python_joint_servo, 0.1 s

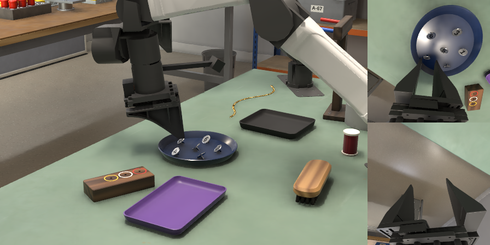R joints 0 26 74 81 89 3, 398 -294 119, -1 2 -100, 5 100 2, 75. L joints 28 52 51 83 85 26, 413 77 35, -13 -2 -99, 3 100 -3, 29. Camera 535 1170 448, -11 -93 -34, -99 12 -1
right.servo_j([-0.001, 0.445, 1.291, 1.420, 1.546, 0.048])
right.gripper.move(0.075)
left.servo_j([0.486, 0.906, 0.887, 1.449, 1.491, 0.446])
left.gripper.move(0.029)

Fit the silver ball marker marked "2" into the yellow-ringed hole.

left.servo_j([0.480, 0.906, 0.887, 1.447, 1.488, 0.443])
